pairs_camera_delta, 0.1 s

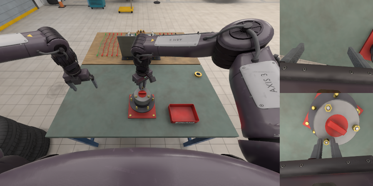R 15 -41 638, 0 57 82, -79 50 -35, 19. L -321 -34 592, 0 57 82, 98 -15 10, 110. Base. Head 0 55. Camera 684, 0 -57 -82

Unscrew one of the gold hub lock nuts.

R: position x=+0 y=+0 z=-1 rotation rx=+0.4 ry=+6.0 rz=+8.6 grip=-19 | L: position x=+0 y=+0 z=+0 | base forward=+0 left=+0 turn_left=+0.0 | head pan=+0.1 tilt=+0.0
